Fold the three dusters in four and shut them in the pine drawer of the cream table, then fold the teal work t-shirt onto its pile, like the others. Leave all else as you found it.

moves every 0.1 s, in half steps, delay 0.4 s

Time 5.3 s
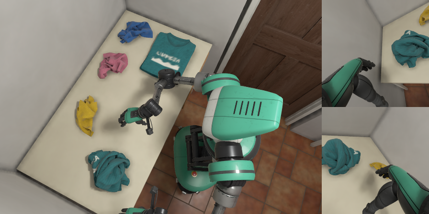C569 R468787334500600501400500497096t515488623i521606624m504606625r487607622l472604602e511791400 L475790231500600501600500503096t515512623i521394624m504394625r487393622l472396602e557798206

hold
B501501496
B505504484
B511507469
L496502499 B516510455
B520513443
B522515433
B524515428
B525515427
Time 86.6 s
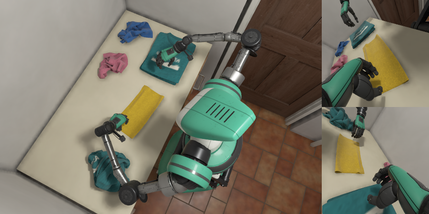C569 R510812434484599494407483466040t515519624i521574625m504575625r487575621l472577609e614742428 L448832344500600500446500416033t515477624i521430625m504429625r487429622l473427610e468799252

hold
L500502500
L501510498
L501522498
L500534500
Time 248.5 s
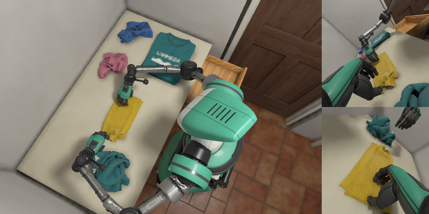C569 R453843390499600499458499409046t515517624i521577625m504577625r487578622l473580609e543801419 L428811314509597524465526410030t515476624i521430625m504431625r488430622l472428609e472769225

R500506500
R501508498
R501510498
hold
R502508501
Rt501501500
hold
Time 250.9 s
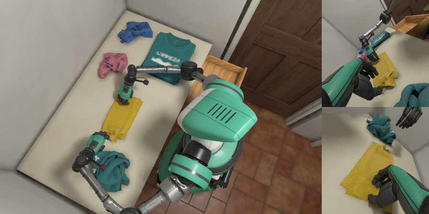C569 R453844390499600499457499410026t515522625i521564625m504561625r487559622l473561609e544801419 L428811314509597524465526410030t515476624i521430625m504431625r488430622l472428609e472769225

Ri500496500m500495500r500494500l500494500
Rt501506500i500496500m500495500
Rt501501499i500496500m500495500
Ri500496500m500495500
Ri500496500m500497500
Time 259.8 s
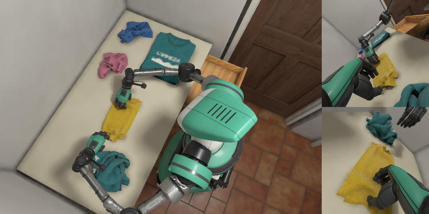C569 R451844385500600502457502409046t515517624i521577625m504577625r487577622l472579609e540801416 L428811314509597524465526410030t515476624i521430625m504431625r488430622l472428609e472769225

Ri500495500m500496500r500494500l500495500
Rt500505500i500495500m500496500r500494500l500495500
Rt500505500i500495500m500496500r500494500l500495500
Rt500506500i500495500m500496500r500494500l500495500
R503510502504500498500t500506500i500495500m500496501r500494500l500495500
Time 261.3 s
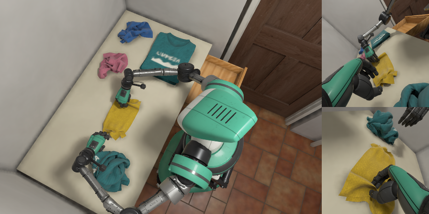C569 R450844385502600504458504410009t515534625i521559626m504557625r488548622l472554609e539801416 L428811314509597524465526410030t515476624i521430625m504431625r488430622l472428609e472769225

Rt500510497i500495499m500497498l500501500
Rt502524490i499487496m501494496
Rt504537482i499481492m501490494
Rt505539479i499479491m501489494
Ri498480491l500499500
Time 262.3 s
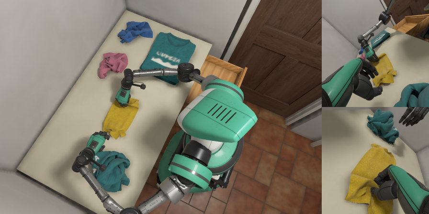C569 R451844385502600505458506410000t515541624i519557625m503552625r488547622l473550609e539800416 L428811314509597524465526410030t515476624i521430625m504431625r488430622l472428609e472769225

R502500501
R503498500
R501490498
R501480498
R498472499
R498472499
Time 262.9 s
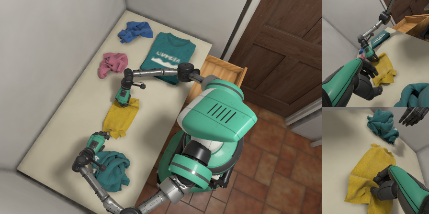C569 R451844385502600505458506410000t516542624i521556625m503552625r488547622l473549609e539800416 L428811314509597524465526410030t515476624i521430625m504431625r488430622l472428609e472769225

R500472497
R500474497
R498478499
R500484500
R500492500
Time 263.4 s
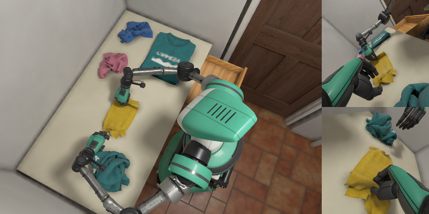C569 R450839385502600506458506410000t516542624i521556625m503552625r488547622l473549609e539799416 L428811314509597524465526410030t515476624i521430625m504431625r488430622l472428609e472769225

hold
hold
hold
hold
R501490498
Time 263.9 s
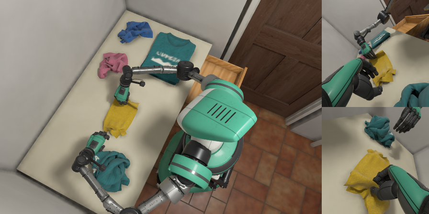C569 R450834385502600506458506410000t516542624i521556625m503552625r488547622l473549609e538797417 L428811314509597524465526410030t515476624i521430625m504431625r488430622l472428609e472769225

R501482496
R499470494497502500500
R498464493
R498460493496502502500
R498460493496502502500
R498460493497504500500
R499460492497504500500
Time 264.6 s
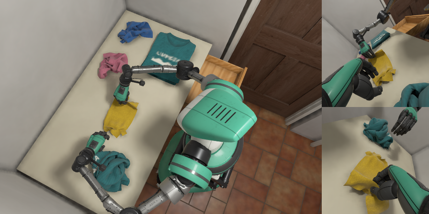C569 R450830384502600505457505410000t516542624i521556625m503552625r488547622l473549609e537796417 L428811314509597524465526410030t515476624i521430625m504431625r488430622l472428609e472769225

R499460492496502502500
R499460494496502502500
R498468496
R498478496
R500488497
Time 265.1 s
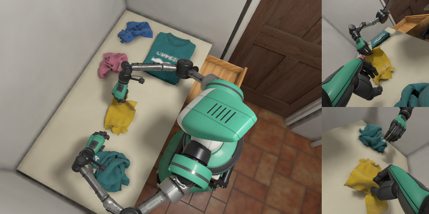C569 R450820382501600502455502411000t516542624i521556626m503552625r488547622l473549609e536794417 L428811314509597524465526410030t515476624i521430625m504431625r488430622l472428609e472769225

hold
R500498500500502500500
hold
hold
hold
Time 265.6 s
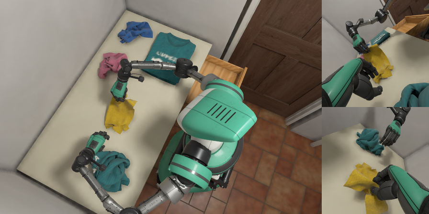C569 R449813381500600500454500411000t516542624i522556625m503552625r488547622l473549609e535791418 L428811314509597524465526410030t515476624i521430625m504431625r488430622l472428609e472769225

hold
R501488496499502502500
R500474493497504500500
R498460489497506500500e496482505
R500450487499508502500
R501444488498508503500
R502444491496508502500
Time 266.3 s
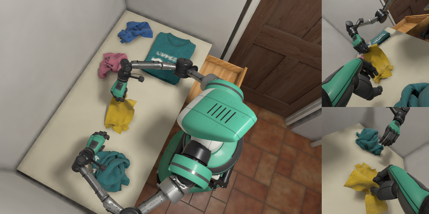C569 R449813380500600500453500412000t516542624i522556625m503552625r488547622l473549609e535791418 L428811314509597524465526410030t515476624i521430625m504431625r488430622l472428609e472769225

R503446492496508502500
R505444494497508500500
R505444496497510500500
R505444496496510502500
R508446499496510505500
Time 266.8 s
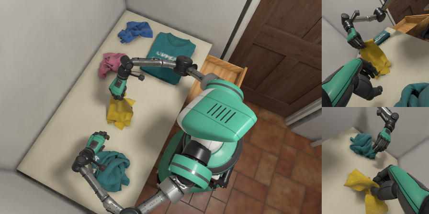C569 R449800377498600497447497415000t516542624i522556625m503552625r488547622l473549609e534787419 L428811314509597524465526410030t515476624i521430625m504431625r488430622l472428609e472769225

R512446501496512505500
R512446504495512504500
R514446505495512504500
R516446509495512504500
R519448512495512504500
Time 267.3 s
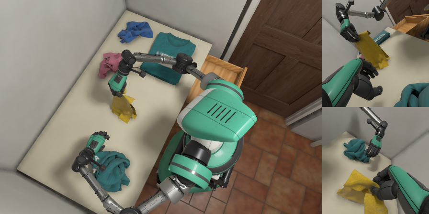C569 R450785376496600495440493420000t516542624i522556625m503552625r488547622l473549609e533782420 L428811314509597524465526410030t515476624i521430625m504431625r488430622l472428609e472769225

R516458512496510502500
R511470508497508500500
R505482504499504502500
hold
hold
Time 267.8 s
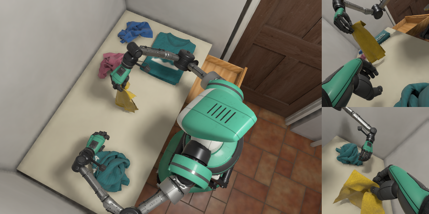C569 R453773378492599491432488428000t516543624i522556626m503552625r488547622l473549609e535778423 L428811314509597524465526410030t515476624i521430625m504431625r488430622l472428609e472769225

hold
hold
hold
hold
hold
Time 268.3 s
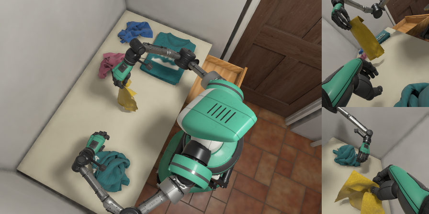C569 R455767379490599490429486431000t516543624i522556626m503552625r488547622l473549609e536776423 L428811314509597524465526410030t515476624i521430625m504431625r488430622l472428609e472769225

hold
hold
hold
hold
hold
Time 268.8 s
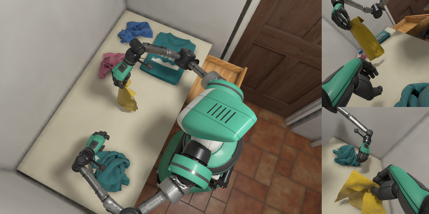C569 R455767379490599490429486431000t516543624i522556626m503552625r488547622l473549609e536776423 L428811314509597524465526410030t515476624i521430625m504431625r488430622l472428609e472769225

hold
hold
hold
hold
hold
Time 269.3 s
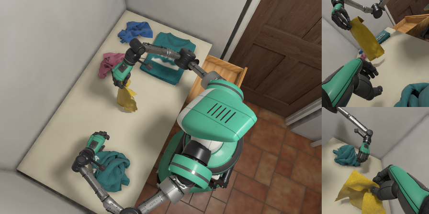C569 R455767379490599490429486431000t516543624i522556626m503552625r488547622l473549609e536776423 L428811314509597524465526410030t515476624i521430625m504431625r488430622l472428609e472769225

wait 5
R503488502500502500500
R504476505500506500500
R504462508500508500500e499472504
R506454509500508500500
R504456508500508500500
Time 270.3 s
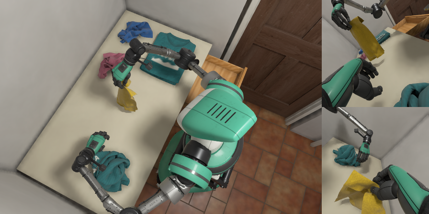C569 R455767379490599490429486431000t516543624i522556626m503552625r488547622l473549609e536776423 L428811314509597524465526410030t515476624i521430625m504431625r488430622l472428609e472769225

R504468505500506500500
R503482502
R502494501
hold
hold
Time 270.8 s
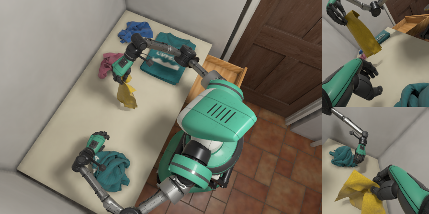C569 R456758381489599491425486436000t516543624i522556626m503552625r488547622l473549609e535770424 L428811314509597524465526410030t515476624i521430625m504431625r488430622l472428609e472769225

hold
hold
B500500494
B500501482
B499501470
B499501459
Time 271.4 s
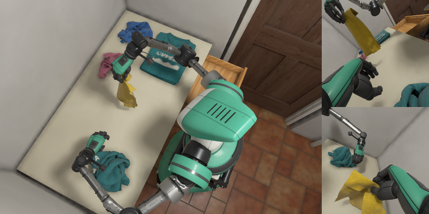C569 R456756381489599491424486436000t516543624i522556626m503552625r488547622l473549609e535769424 L428811314509597524465526410030t515476624i521430625m504431625r488430622l472428609e472769225

B499502448
B499503438
B499503431
B499503426
B499503422
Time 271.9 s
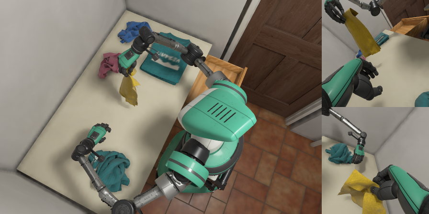C569 R464756392488599492418486444000t516543624i522556626m503552625r488547622l473549609e544769426 L429811328512597523456526414030t515476624i521430625m504431625r488430622l472428609e465769233

B499503421
B499503422
B499503426
B499502431
B499502439
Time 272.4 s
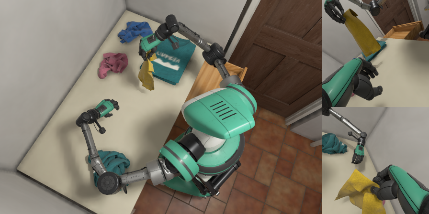C569 R489756415487599495406486468000t516543624i522556626m503552625r488547622l473549609e574769427 L438811363517597519435526429030t515476624i521430625m504431625r488430622l472428609e448769260

B499502448
B499502459
B499501471
B500501483
hold
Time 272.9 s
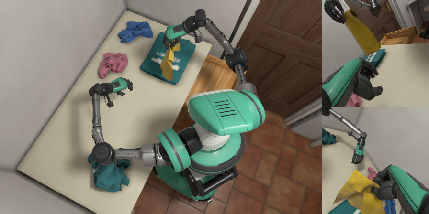C569 R517756430486599499401486492000t516543624i522556626m503552625r488547622l473549609e604769420 L455811392521597514419526447030t515476624i521430625m504431625r488430622l472428609e439769292

hold
hold
hold
hold
hold
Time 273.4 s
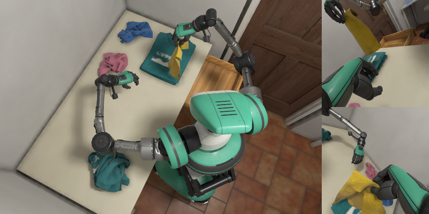C569 R526756433486599500401486500000t516543624i522556626m503552625r488547622l473549609e614769415 L461811400522597512415526453030t515476624i521430625m504431625r488430622l472428609e437769304

R515500504500502500500
R533500510500504500500
R554500515500506497500
R568500519500508497500
R576500519500508497500
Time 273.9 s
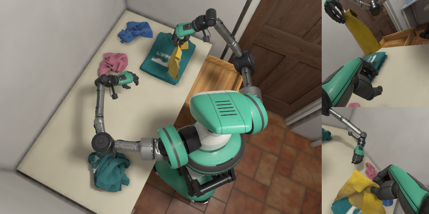C569 R526756433486599500401486500000t516543624i522556626m503552625r488547622l473549609e613769415 L461811400523597513415526453030t515476624i521430625m504431625r488430622l472428609e437769304

R576502519500508497500
R572504517500510497500
R572504514500510497500
R572506514498508496500
R573506512500508497500
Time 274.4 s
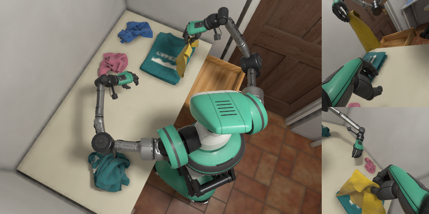C569 R540756437487599501401487505000t516543624i522556626m503552625r488547622l473549609e624771414 L461811400523597513415526453030t515476624i521430625m504431625r488430622l472428609e437769304

R572506511500508497500
R573506509500510497500
R570506507498510496500
R571508505498508496500e553498472
R572510504498508496500
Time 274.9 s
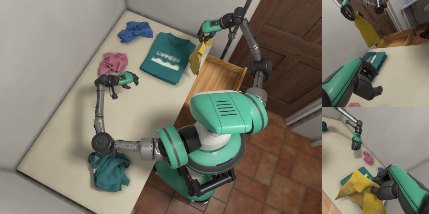C569 R562758441489599502402489515000t516543624i522556626m503552625r488547622l473549609e638774410 L461811400523597513415526453030t515476624i521430625m504431625r488430622l472428609e437769304

R573512502499508494500
R576516499499508494500
R578520499498508496500
R577522497498508496500
R577526497498510496500
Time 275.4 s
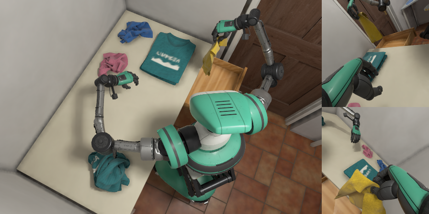C569 R581760443492600501403492523000t516543624i522556626m503552625r488547622l473549609e652774403 L461811400523597512415526453030t515476624i521430625m504431625r488430622l472428609e437769304

R574530495498510496500
R571532495498508496500
R564532495499508494500e559392394
R555534493499508494500e540386400
R549538491500510497500e520418420
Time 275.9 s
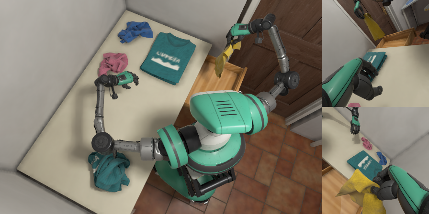C569 R601767442496600501405496531000t516543624i522556626m503552625r488547622l473549609e667772390 L461811400523597513415526453030t515476624i521430625m504431625r488430622l472428609e437769304

R546542495500510500500
R542554494500508500500
R538560493501506498500
R533568492501506498500
R528570493500506500500
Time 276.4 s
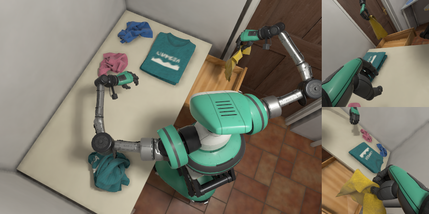C569 R616777441500600500407500538000t516543624i522556625m503552625r488547622l473549609e680750366 L461811400523597513415526453030t515476624i521430625m504431625r488430622l472428609e437769304

R519560494
R512544497500504500500
R507524498
hold
hold
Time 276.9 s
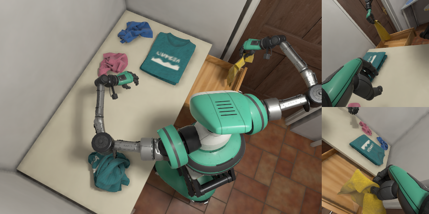C569 R625794439500600500410500543000t516543624i522556626m503552625r488547622l473549609e681745355 L461811400523597513415526453030t515476624i521430625m504431625r488430622l472428609e437769304

hold
hold
R500500500
hold
hold
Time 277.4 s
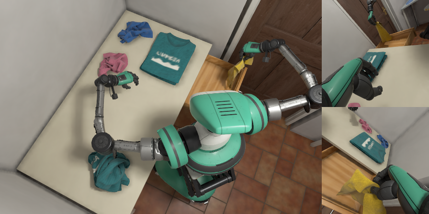C569 R626798439500600500410500544000t516543624i522556625m503552625r488547622l473549609e681745354 L461811400523597513415526453030t515476624i521430625m504431625r488430622l472428609e437769304

hold
hold
hold
hold
hold
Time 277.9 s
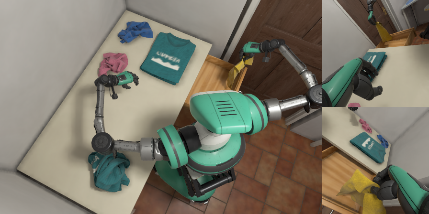C569 R626798439500600500410500544000t516543624i522556625m503552625r488547622l473549609e681745354 L461811400523597513415526453030t515476624i521430625m504431625r488430622l472428609e437769304

hold
hold
hold
hold
hold
hold
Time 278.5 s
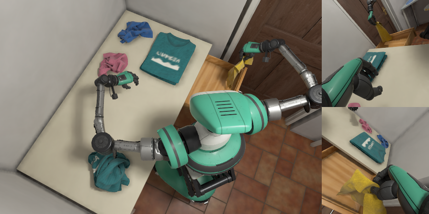C569 R626798439500600500410500544000t516543624i522556626m503552625r488547622l473549609e681745354 L461811400523597513415526453030t515476624i521430625m504431625r488430622l472428609e437769304

R498512499500504500500
R497526498498510499500
R494540498498518499500
R491548498500522500500
R488552499500522500500
R486550502501518498500
R482548507
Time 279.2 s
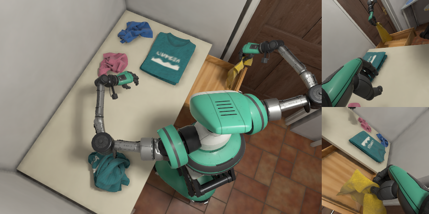C569 R626801439500600500412500547000t516543624i522556626m503552625r488547622l473549609e681745354 L461811400523597513415526453030t515476624i521430625m504431625r488430622l472428609e437769304

R477544510500500500500
R472542514500496500500
R466540515500494500500
R462540517502492501500
R460538520502492501500
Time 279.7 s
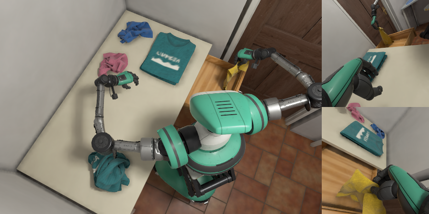C569 R622814439501600499420501560000t516543624i522556626m503552625r488547622l473549609e681743356 L461811400523597513415526453030t515476624i521430625m504431625r488430622l472428609e437769304

R458538519500494500500
R460538517501494498500
R462538517503494500500
R465538516502494501500
R465540516500494500500
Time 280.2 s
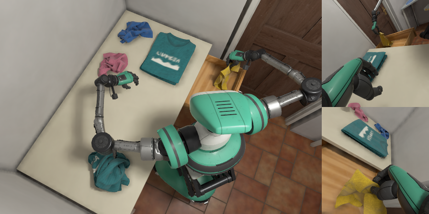C569 R613825444500600499417500556000t516543624i522556626m503552625r488547622l473549609e680752367 L461811400522597513415526453030t515476624i521430625m504431625r488430622l472428609e437769304

R465540516500494500500
R464540515500492500500
R465538514500492500500
R465538516503494500500
R466538515503494500500
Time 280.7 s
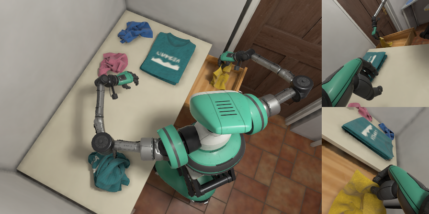C569 R603836449500600499414501551000t516543624i522556626m503552625r488547622l473549609e677766376 L461811400522597513415526453030t515476624i521430625m504431625r488430622l472428609e437769304

R473532512500494500500
R480522510
R489510504
hold
hold
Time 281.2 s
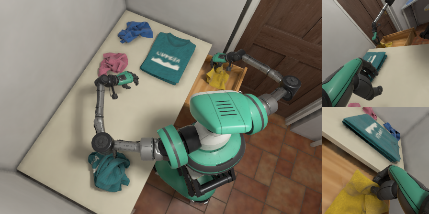C569 R594847453501600500411501545000t516543624i522556625m503552625r488547622l473549609e671780383 L461811400522597513415526453030t515476624i521430625m504431625r488430622l472428609e437769304

hold
R500500500
hold
R502500501
hold
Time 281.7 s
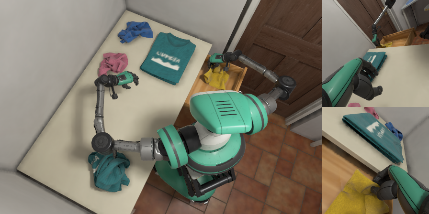C569 R592850454500600499410501544000t516543624i522556625m503552625r488547622l473549609e669783385 L461811400523597513415526453030t515476624i521430625m504431625r488430622l472428609e437769304

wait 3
R502488497
R505474496
R511460496
R515450494502500501500
R517446490
